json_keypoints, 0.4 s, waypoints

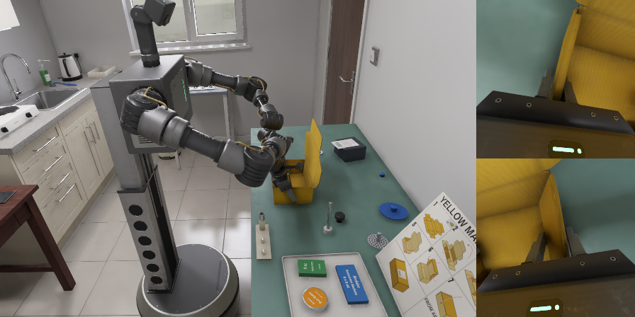R 556 -74 38, 42 4 -91, 3 -100 -4, 40. L 553 145 23, 45 8 -89, 5 -100 -6, 17. Base. Camera 430 -1123 829, -7 86 -50, 100 5 -7
{"right": {"points": [505.6, -79.5, 146.5, 555.3, -44.3, 38.9, 557.1, -104.0, 36.8]}, "left": {"points": [498.6, 135.6, 130.0, 553.5, 126.3, 22.2, 551.7, 162.9, 24.4]}, "base": [0.0, 0.0, 0.000]}

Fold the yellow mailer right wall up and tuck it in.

{"right": {"points": [506.5, -80.0, 142.0, 560.8, -70.0, 34.5, 560.7, -98.9, 35.6]}, "left": {"points": [500.0, 135.5, 117.8, 557.2, 126.9, 11.1, 555.2, 163.6, 13.4]}}
